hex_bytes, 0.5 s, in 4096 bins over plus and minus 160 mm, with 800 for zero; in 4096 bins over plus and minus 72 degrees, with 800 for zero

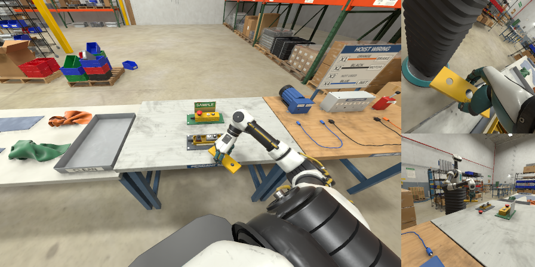R 117 572 391, 0 100 0, -76 0 -65, 51, tips 15 13 125, 24 79 125, 6 79 125, -10 42 56, -22 41 51. Base. Head -30 45. Camera 648, 0 71 70, 100 0 0

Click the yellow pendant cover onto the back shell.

5FE77077D8027FEB1F9D9800800800800800800800800800800800800800800800800800800800800
